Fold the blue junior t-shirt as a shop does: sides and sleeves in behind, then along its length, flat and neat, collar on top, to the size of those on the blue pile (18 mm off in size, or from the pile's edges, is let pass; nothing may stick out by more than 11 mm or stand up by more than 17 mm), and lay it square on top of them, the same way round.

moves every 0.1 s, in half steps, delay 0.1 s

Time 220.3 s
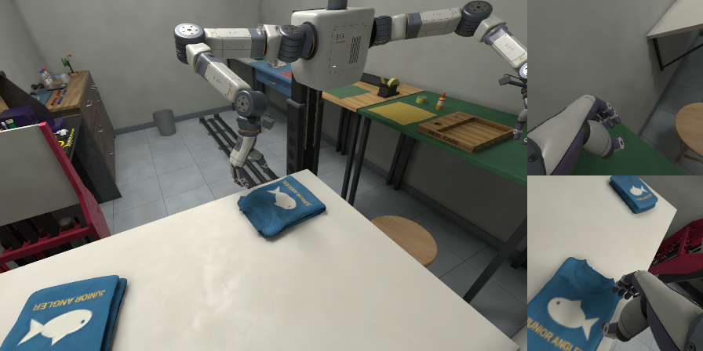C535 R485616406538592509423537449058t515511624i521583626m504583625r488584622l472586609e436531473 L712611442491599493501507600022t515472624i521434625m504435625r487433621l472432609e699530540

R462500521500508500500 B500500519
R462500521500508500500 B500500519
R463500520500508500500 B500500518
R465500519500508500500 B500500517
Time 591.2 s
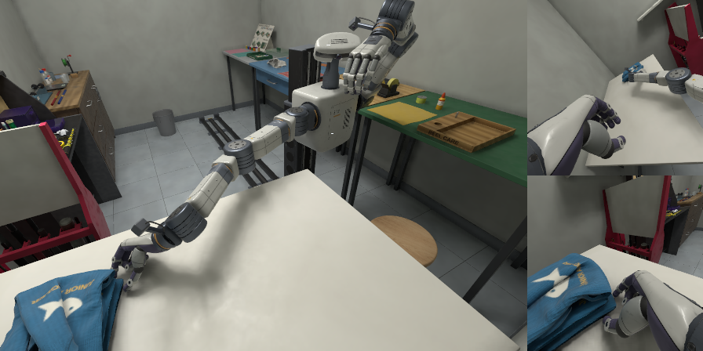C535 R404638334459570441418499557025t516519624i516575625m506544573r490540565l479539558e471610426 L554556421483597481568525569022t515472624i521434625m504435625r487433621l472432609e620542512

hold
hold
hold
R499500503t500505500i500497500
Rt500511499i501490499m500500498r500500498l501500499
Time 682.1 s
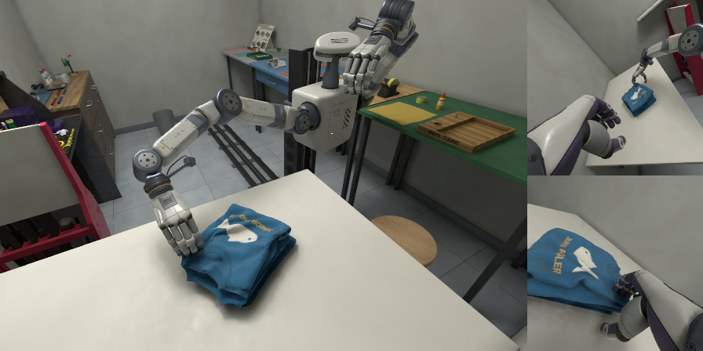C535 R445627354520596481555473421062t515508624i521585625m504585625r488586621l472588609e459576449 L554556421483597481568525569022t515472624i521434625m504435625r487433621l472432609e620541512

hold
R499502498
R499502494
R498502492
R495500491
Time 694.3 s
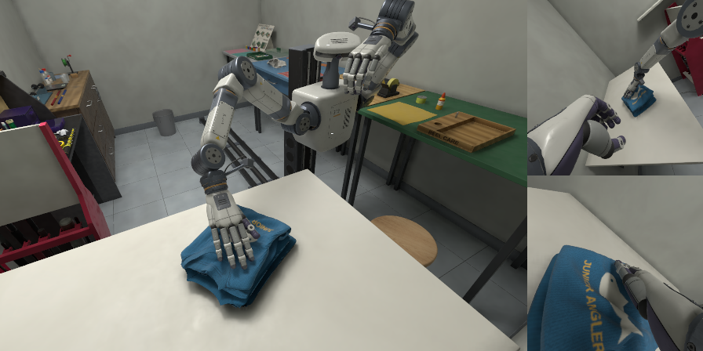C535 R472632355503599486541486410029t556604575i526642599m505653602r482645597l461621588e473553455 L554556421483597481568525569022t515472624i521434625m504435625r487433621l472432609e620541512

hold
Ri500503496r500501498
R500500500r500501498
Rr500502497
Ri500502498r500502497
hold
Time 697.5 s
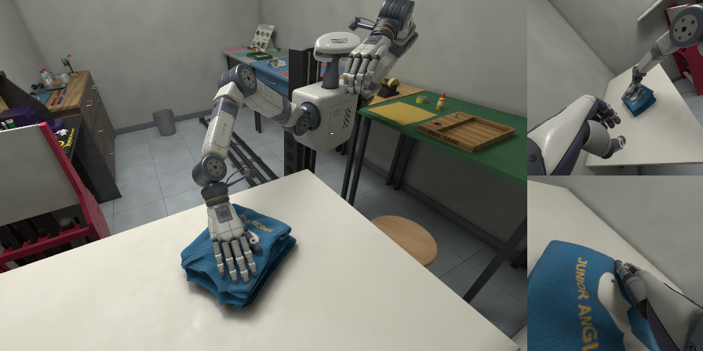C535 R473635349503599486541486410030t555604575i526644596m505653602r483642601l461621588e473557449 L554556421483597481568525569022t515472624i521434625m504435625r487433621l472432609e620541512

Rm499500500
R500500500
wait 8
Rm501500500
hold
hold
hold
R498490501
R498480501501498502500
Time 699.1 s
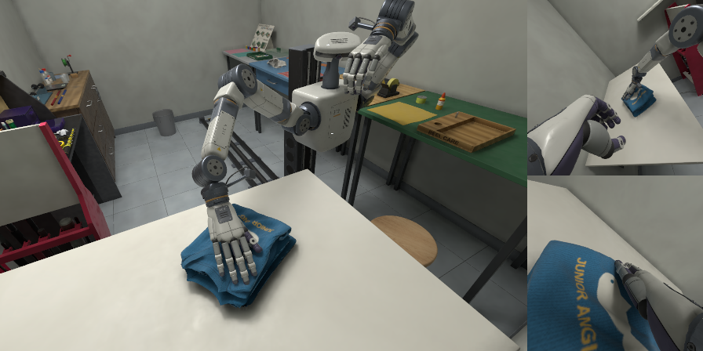C535 R473635349503599486541486410030t555604575i526644596m505653602r483642601l461621588e473558449 L554556421483597481568525569022t515472624i521434625m504435625r487433621l472432609e620541512

R497472502501496502500
R497472506500494500500m499500500
R496474509502492499500
R494476515502490499500
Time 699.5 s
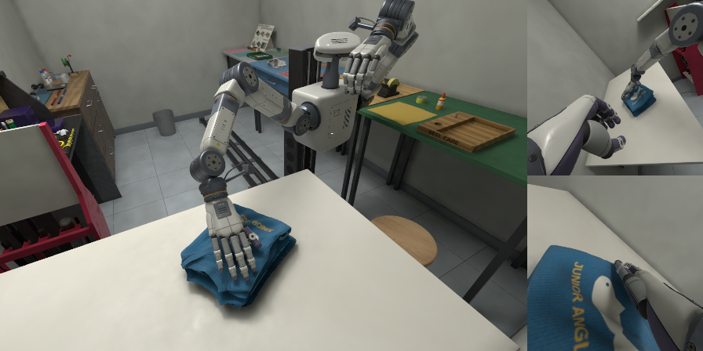C535 R473631349502599486543487411030t555604575i526644596m505653602r483642601l461621588e474556450 L555556421483597481568525569022t515472624i521434625m504435625r487433621l472432609e620541512

R494476522503488501500
R495478532501486502500
R495480540504484503500
R497486543504482503500
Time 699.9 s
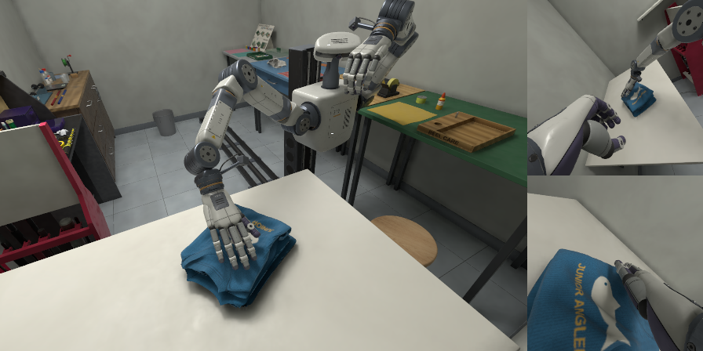C535 R472627353503599487549488414030t555604575i526644596m504653602r483642601l461621588e473554453 L554556421483597481568525569022t515472624i521434625m504435625r487433621l472432609e620541512

R497492543504484503500
R499498544504484503500
R501502547505484502500
R505504550505484502500
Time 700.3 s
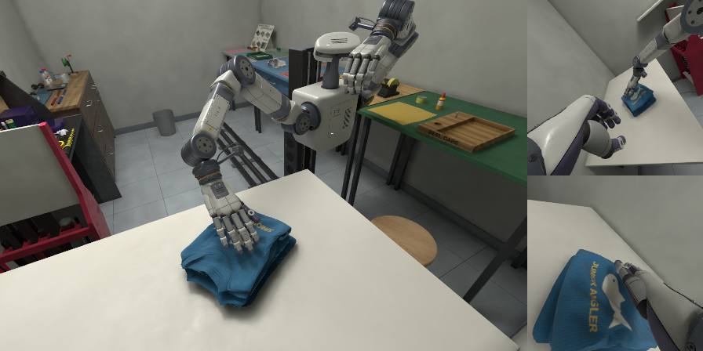C535 R471625361502599490558490419030t555604575i526644596m504653602r483642601l461621588e471552458 L554556421483597481568525569022t515472624i521434625m504435625r487433621l472432609e620541512

R506506547504486503500
R505510541504488503500
R503512530503490501500
R502514520500492500500
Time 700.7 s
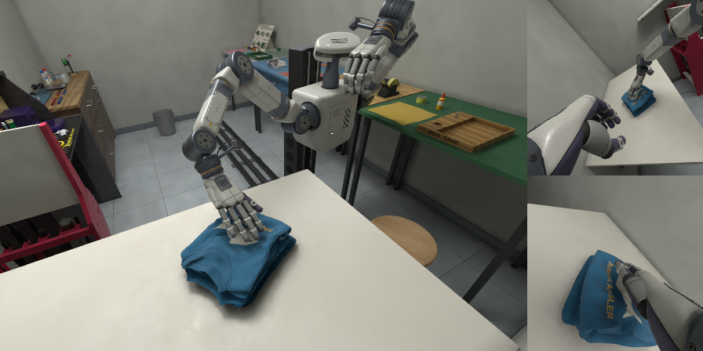C535 R472626370502600492566493425030t555604575i526644596m504653602r483642601l461621588e470551463 L554556421483597481568525569022t515472624i521434625m504435625r487433621l472432609e620541512

R501522513500494500500
R500528509
R500530504
R501530502
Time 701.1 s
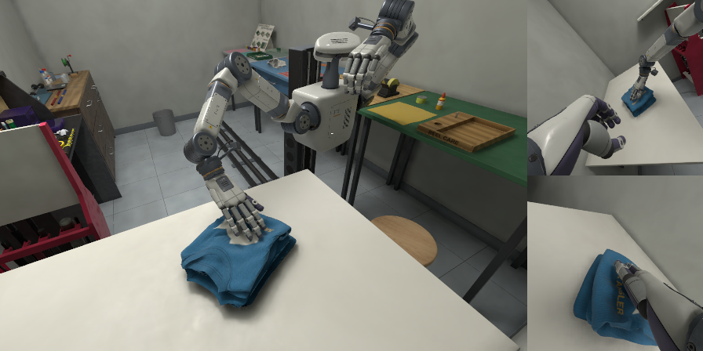C535 R472630373502600493569493428030t555604575i526644596m504653602r483642601l461621588e468552465 L554556421483597481568525569022t515472624i521434625m504435625r487433621l472432609e620541512

R500522500500498500500
R501512497
R503504494r499503496
R507502492m501499501r499503495
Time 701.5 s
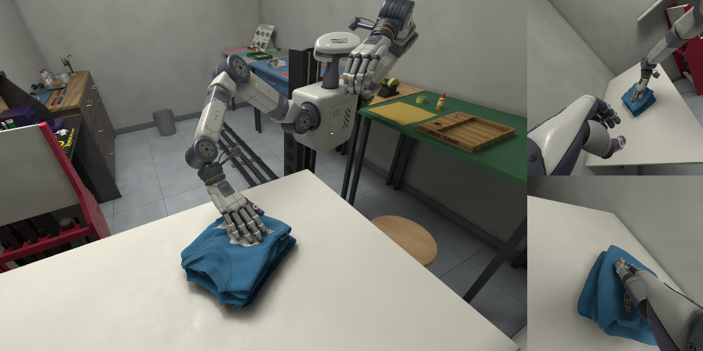C535 R472634373502600493570493428030t555604575i526644596m504654601r483642601l461621588e467554464 L554556421483597481568525569022t515472624i521434625m504435625r487433621l472432609e620541512

R510502490r499504494
R511502487
R511502487r499504493
R509500488r500504493
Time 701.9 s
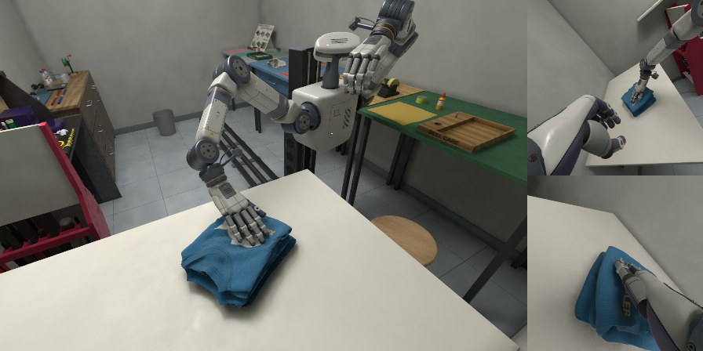C535 R474634372502600492570493429030t555604575i526644596m504653602r482643600l461621588e467554463 L554556421483597481568525569022t515472624i521434625m504435625r487433621l472432609e620541512

R507500492r500504492l500499501
Rl499502497
R502502499r500502497
Rr500498503
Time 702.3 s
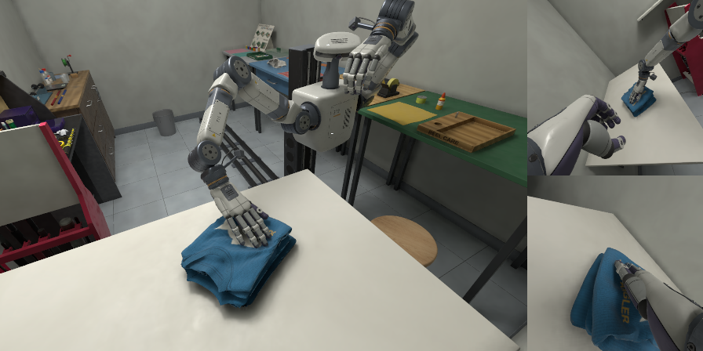C535 R475634370502600492570493429030t555604575i526644596m505653602r482647594l461620589e468554461 L554556421483597481568525569022t515472624i521434625m504435625r487433621l472432609e620541512

Rr500499503
Rm500499501r500497504
hold
hold
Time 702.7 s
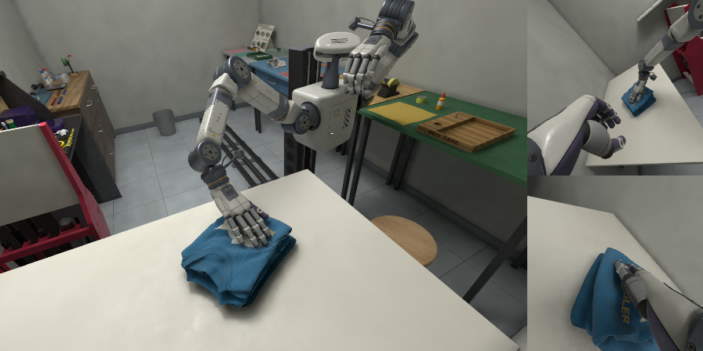C535 R475634370502600492570493429030t555604575i526644596m505653602r482646596l460621588e468554461 L554556421483597481568525569022t515472624i521434625m504435625r487433621l472432609e620541512

Rm499500501r500499501
hold
hold
Rm499500500
Rm500501499
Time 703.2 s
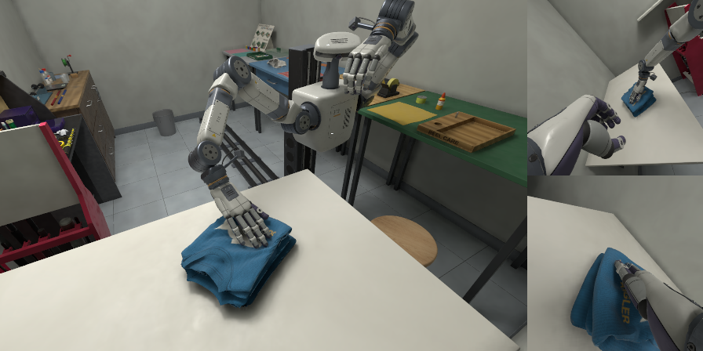C535 R475634370502600492570493429030t555604575i526644596m504654602r482645597l460621588e468554461 L554556421483597481568525569022t515472624i521434625m504435625r487433621l472432609e620541512

R501500497
R503500496m500501499
R505500493
R507500492m500500499
R508500489
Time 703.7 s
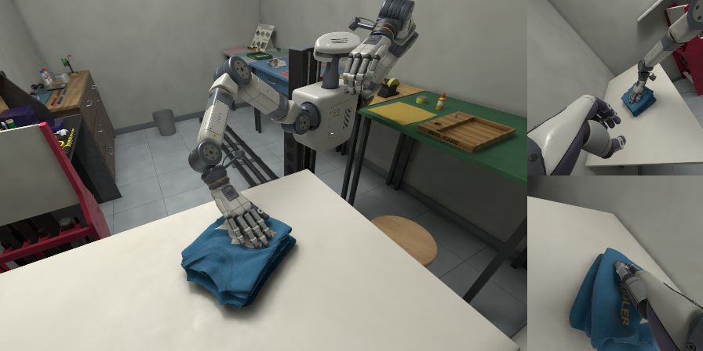C535 R476634369502600493570493429031t555604575i526644596m504655600r482645597l460621588e468554461 L554556421483597481568525569022t515472624i521434625m504435625r487433621l472432609e620541512

R508502489m500500499
R507502492m500501498
Rm500501497
Rm500501497
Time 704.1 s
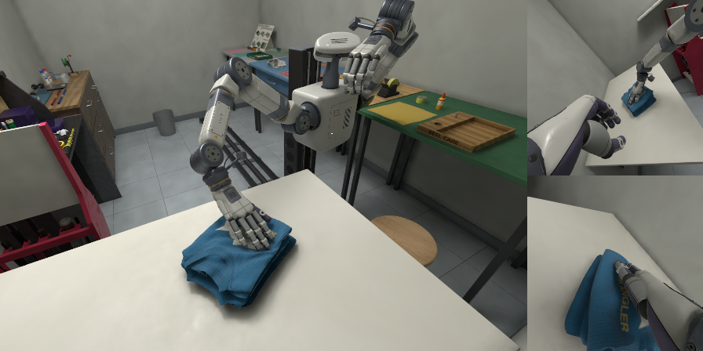C535 R477634368502600492570493429029t555604575i526644596m504652604r482645597l460621588e469554459 L554556421483597481568525569022t515472624i521434625m504435625r487433621l472432609e620541512

Rm500502495
Rm500504492
Rm500505491
Rm500502495
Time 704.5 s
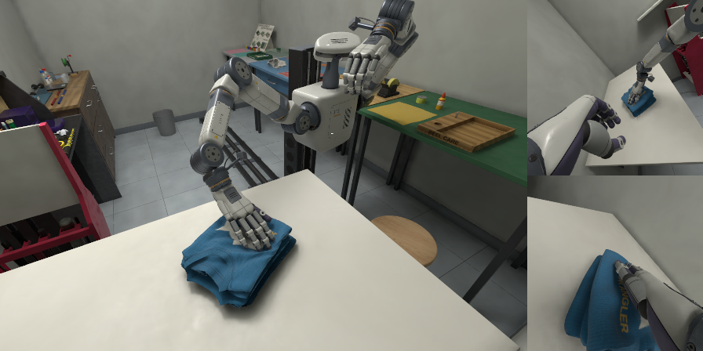C535 R477634368502600492570493429031t555604575i527644596m504655599r482645597l460621588e469555459 L554556421483597481568525569022t515472624i521434625m504435625r487433621l472432609e620541512

Rm500498503l500499501
Rm500498505l500502497
R499490498m500498505
R499478498m500498504
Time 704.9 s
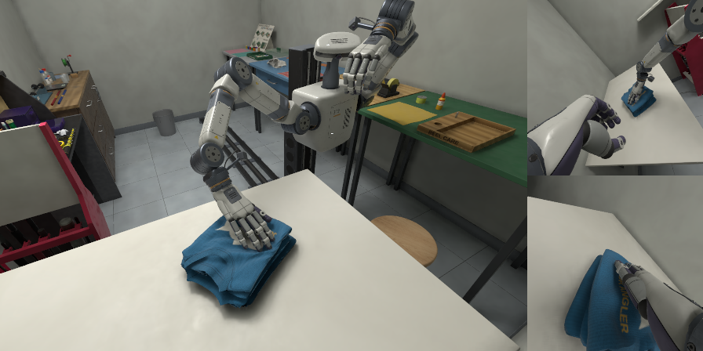C535 R477634368502600493570493429031t555604575i527644596m504655599r482645597l461620589e469554459 L554556421483597481568525569022t515472624i521434625m504435625r487433621l472432609e620541512

R497468499
R495464503m500499501
R485464506500502500500
R475464509503504501500
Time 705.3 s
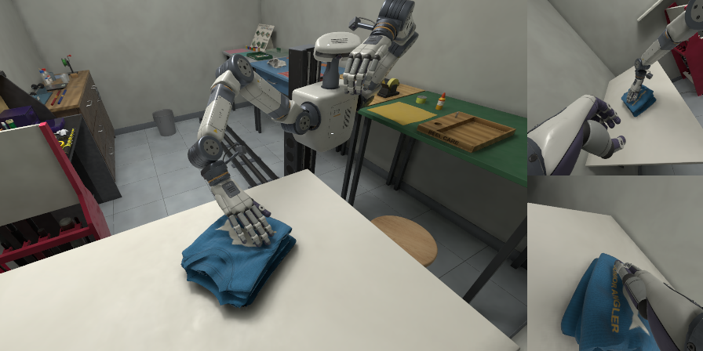C535 R476628368502600493570493429030t555604575i527644596m504653602r482645597l461621588e470553460 L554556421483597481568525569022t515472624i521434625m504435625r487433621l472432609e620541512

R465466515503506501500
R458468519503508501500
R450476521501510502500
R445484521501510502500
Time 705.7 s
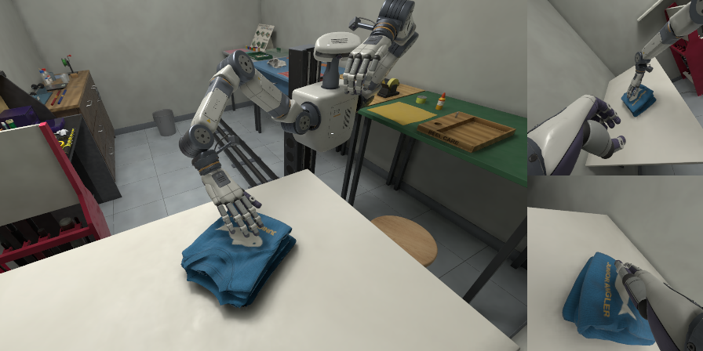C535 R470622371501600494567495426030t555604575i527644596m504653602r482645597l461621588e471550463 L554556421483597481568525569022t515472624i521434625m504435625r487433621l472432609e620541512

R445494521501510502500
R446498519501510502500
R448500518501510502500
R448500518503508501500
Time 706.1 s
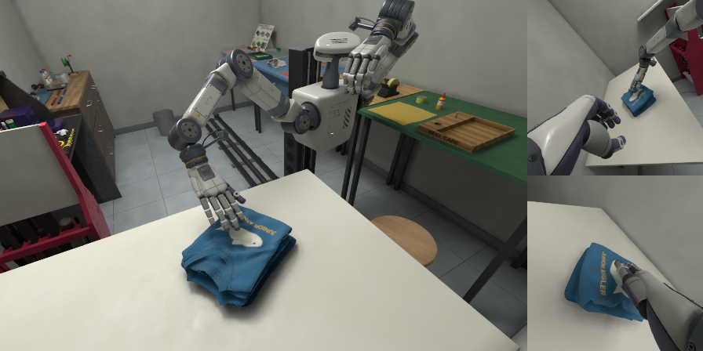C535 R459621374500600494561495421030t555604575i527644596m504653602r482645597l461621588e470550466 L554556421483597481568525569022t515472624i521434625m504435625r487433621l472432609e620541512

R450502517503508501500
R450502517501508502500
R453504515501508502500
R455502514500508500500
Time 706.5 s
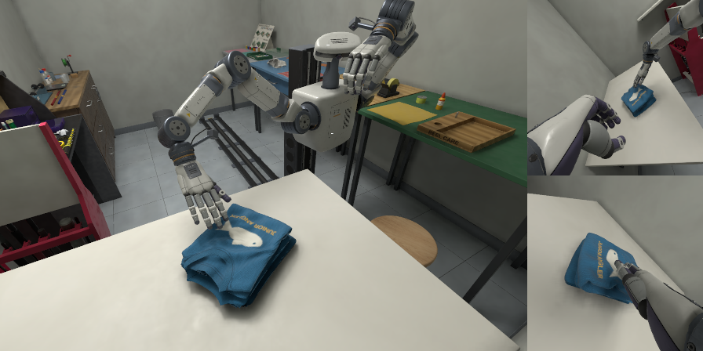C535 R450621378499600495557496418030t555604575i527644596m504653602r482645597l461621588e468551468 L554556421483597481568525569022t515472624i521434625m504435625r487433621l472432609e620541512

R460504511500508500500
R465502511500506500500
R476502506501504502500
R489500504
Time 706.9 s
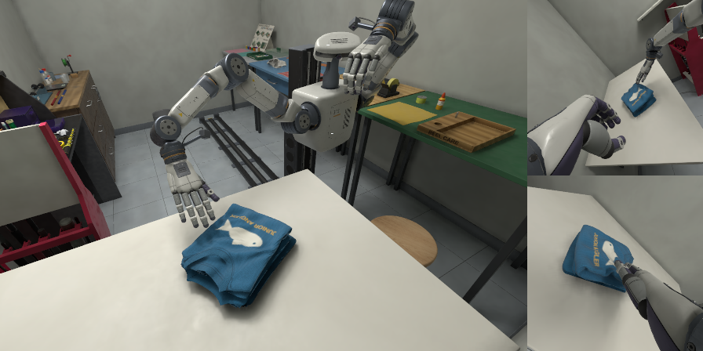C535 R443621380499600495554496416030t555604575i527644596m504653602r482645597l461621588e466553469 L554556421483597481568525569022t515472624i521434625m504435625r487433621l472432609e620541512

hold
hold
R506504499497498499500
R512508498497496499500
R517512497495494498500
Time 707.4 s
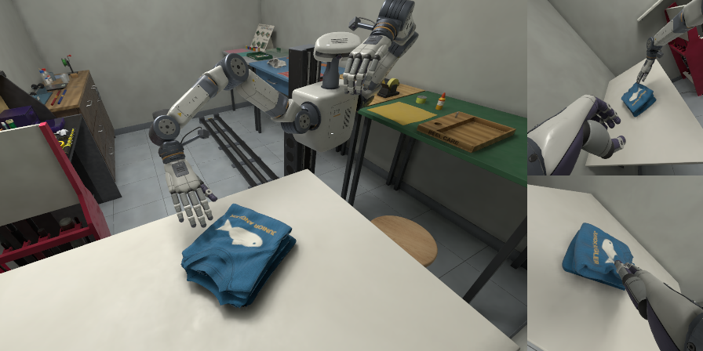C535 R442621380498600495553497415030t555604575i527644596m504653602r482645597l461621588e465553469 L554556421483597481568525569022t515472624i521434625m504435625r487433621l472432609e620541512

R520516498496492500500
R517520497495492498500
R514524497496492497500
R510528497496490497500
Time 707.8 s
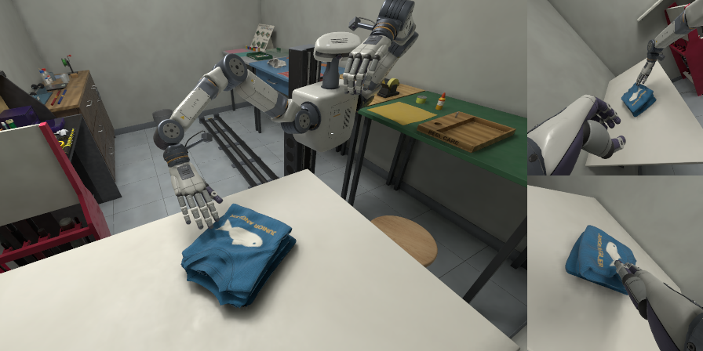C535 R445624379499600492557494418030t555604575i527644596m504653602r482645597l461621588e464554470 L554556421483597481568525569022t515472624i521434625m504435625r487433621l472432609e620541512

R507530496497490499500
R503530498
R502528499
R502526499
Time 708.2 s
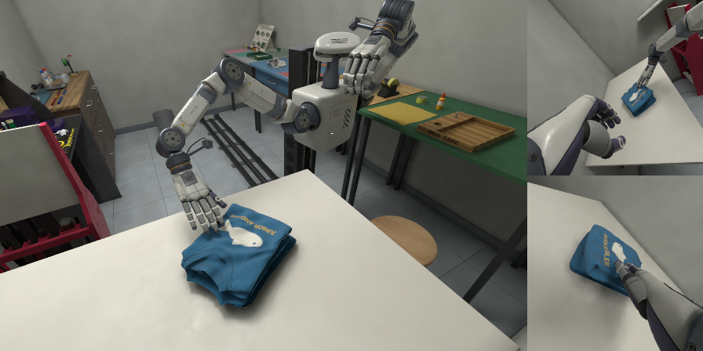C535 R447629379501600490561492421030t555604575i527644596m504653602r482645597l461621588e461557470 L554556421483597481568525569022t515472624i521434625m504435625r487433621l472432609e620541512

R500522500
R498514501
R496508500
R495504498
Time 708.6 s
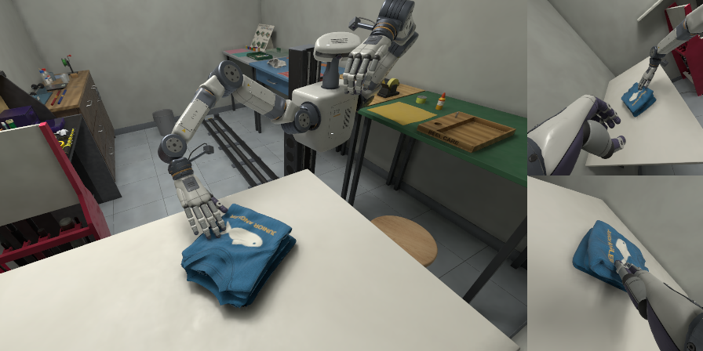C535 R447634379501600490561492421030t555604575i527644596m504654601r482645597l461621588e460559469 L554556421483597481568525569022t515472624i521434625m504435625r487433621l472432609e620541512

R490502499
R487502498m500499501
R486502499
R487502498m499499502
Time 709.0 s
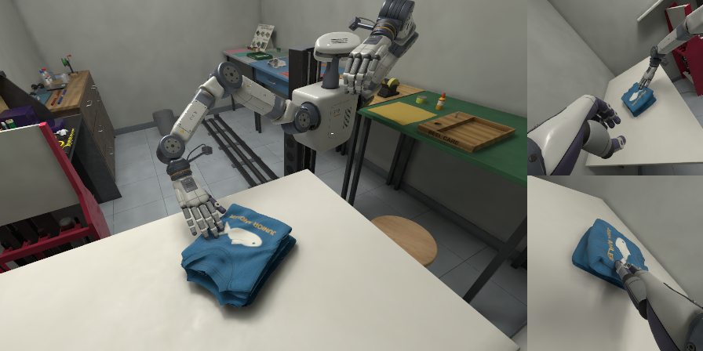C535 R445634379501599490561492422030t555604575i527644596m505654601r482645597l461621588e460560469 L554556421483597481568525569022t515472624i521434625m504435625r487433621l472432609e620541512

R487500498
hold
R496500500m499498502
Rm499499501
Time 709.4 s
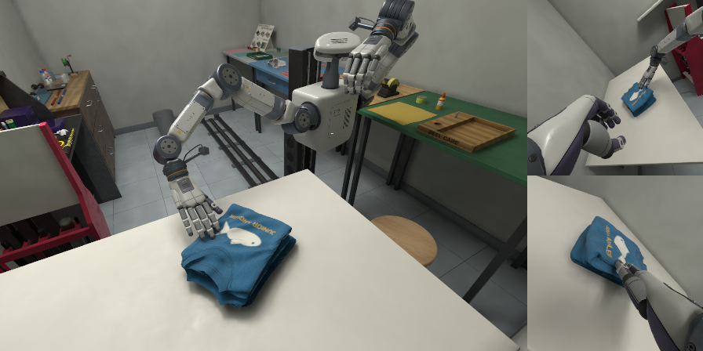C535 R443634378501599490561492422030t555604575i527644596m505654602r482645597l461621588e459561468 L554556421483597481568525569022t515472624i521434625m504435625r487433621l472432609e620541512

Rm499499501
hold
Rm500498501
hold
Rm500498501
hold
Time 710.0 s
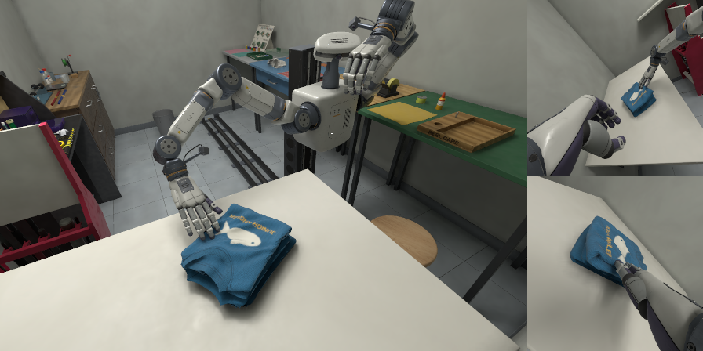C535 R443634378501599490561492422030t555604575i527644596m504653602r482645597l461621588e459561468 L554556421483597481568525569022t515472624i521434625m504435625r487433621l472432609e620541512

hold
R496500497m500499502
R494500494
R492502490
R491502489
R489502488m500500501
